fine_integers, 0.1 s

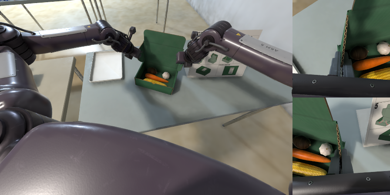R 652 -21 994, 55 15 -82, 30 -95 3, 2. L 651 251 976, 63 -18 -76, -31 -95 -3, 3. Base. Camera 119 22 1439, 47 16 -87, 32 -95 0
65165,-2064,99409,-29020,-4529,-9177,237,65113,25131,97623,28310,-4631,10609,266,0,0,0

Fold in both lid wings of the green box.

64142,-858,98688,-29529,-1403,-10094,0,64335,24036,97079,28855,-1410,11595,26,-9,17,3
